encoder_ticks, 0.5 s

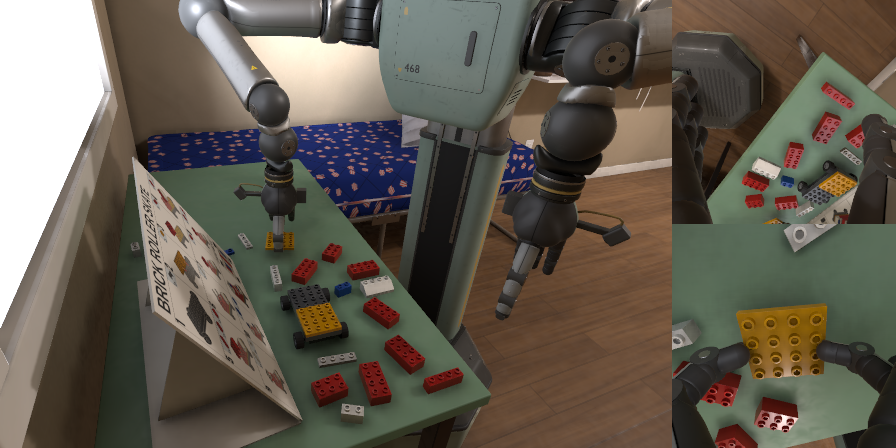R joints 93 40 -122 122 -64 -13 -54, 387 -200 33, -1 -2 -100, -74 -67 3, 50, tips 0 -36 132, 23 93 136, 0 32 131, -23 93 136. L joints 118 64 -123 134 -76 4 -23, 379 298 171, -1 0 -100, 100 -1 -1, 126, tips 0 76 145, 23 -74 147, 0 -74 147, -23 -74 147. Torso joints 684. Base. Camera 927 355 530, -70 -51 -50, -62 79 5
3106,2506,656,3437,1321,1897,1438,50,0,-36,132,23,93,136,0,32,131,-23,93,136,3394,2771,647,3576,1183,2091,1790,126,0,76,145,23,-74,147,0,-74,147,-23,-74,147,684,0,0,2048

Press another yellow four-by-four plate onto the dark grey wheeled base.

3143,2470,729,3437,1257,1975,1714,35,0,-27,129,23,88,140,0,19,127,-23,87,140,3393,2771,646,3575,1183,2091,1789,126,0,76,145,23,-74,147,0,-74,147,-23,-74,147,684,0,0,2048
